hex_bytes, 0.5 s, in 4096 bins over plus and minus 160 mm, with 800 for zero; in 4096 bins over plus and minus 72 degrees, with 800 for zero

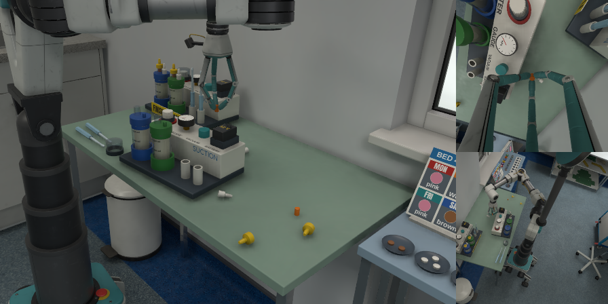R -19 437 1205, 1 100 1, 75 -1 66, 8, tips 0 -10 199, 9 5 200, -9 5 199. Base. Camera 1394, 1 44 90, 100 -3 0

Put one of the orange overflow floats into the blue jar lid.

B161F9649800800800FFF8008008008008008007F380F80A800800800
